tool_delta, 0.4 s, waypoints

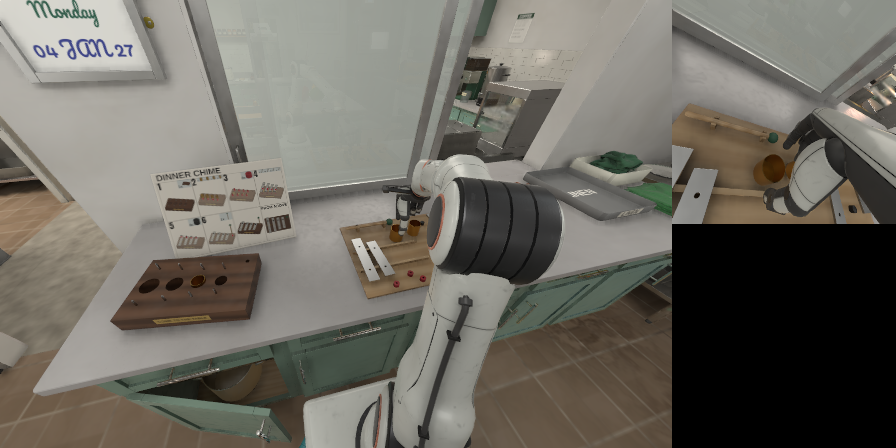R 250 554 678, -1 100 -6, 11 6 99, 53, tips 22 16 176, 22 118 178, 9 62 105, -14 57 93, -30 56 84. Base. Camera 1563, 0 64 77, 100 0 0

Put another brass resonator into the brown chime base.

R500501517500501499493t500505498i500495499m500500499l500500500
